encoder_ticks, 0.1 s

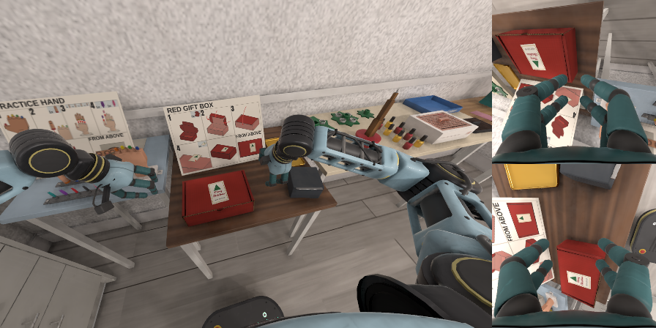R joints 63 57 -59 129 60 -94 -117, 464 -190 182, 42 1 -91, -91 0 -42, 69, tips 18 -43 131, 19 42 132, -19 43 131, -19 -43 131. L joints 87 66 -82 118 92 -70 -42, 476 181 198, 26 -34 -90, 10 94 -33, 18, tips 18 17 131, 19 -17 131, -19 -17 131, -19 17 131. Torso joints 683. Base. Head -15 46. Camera 131 -20 585, 67 -18 -72, -26 -97 0
2760,2694,1380,3516,2733,977,717,69,18,-43,131,19,42,132,-19,43,131,-19,-43,131,3040,2802,1117,3388,3098,1252,1572,18,18,17,131,19,-17,131,-19,-17,131,-19,17,131,683,0,0,2048,1880,2568

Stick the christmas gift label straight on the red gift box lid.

done
